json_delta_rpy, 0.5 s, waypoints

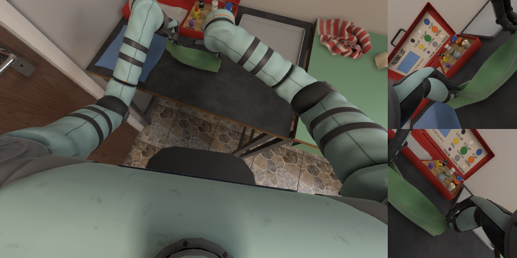R 555 -12 87, 0 0 -100, 97 -23 0, 0, tips 14 38 103, 19 47 104, 3 42 103. L 595 163 89, 0 0 -100, -97 23 0, 0, tips 10 -38 103, 19 -43 106, 4 -53 104. Base. Head 8 66. Camera 109 9 548, 29 6 -95, 14 -99 -2

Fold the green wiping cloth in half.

{"right": {"position": {"x": -30.6, "y": 7.7, "z": -32.6}, "rotation": {"roll": 0.0, "pitch": 0.2, "yaw": 0.0}, "thumb": {"thumb_x": 3.2, "thumb_y": 25.7, "thumb_z": -15.5}, "index": {"index_x": -2.7, "index_y": -16.9, "index_z": -8.1}, "middle": {"middle_x": 0.8, "middle_y": -6.0, "middle_z": -3.1}}, "left": {"position": {"x": -31.2, "y": 7.2, "z": -33.4}, "rotation": {"roll": 0.0, "pitch": 0.2, "yaw": 0.0}, "thumb": {"thumb_x": 7.1, "thumb_y": -27.4, "thumb_z": -16.2}, "index": {"index_x": -3.9, "index_y": 23.6, "index_z": -12.9}, "middle": {"middle_x": 0.0, "middle_y": 8.6, "middle_z": -3.6}}, "base": {"forward": -0.1, "left": -0.1, "turn_left": 0.0}}
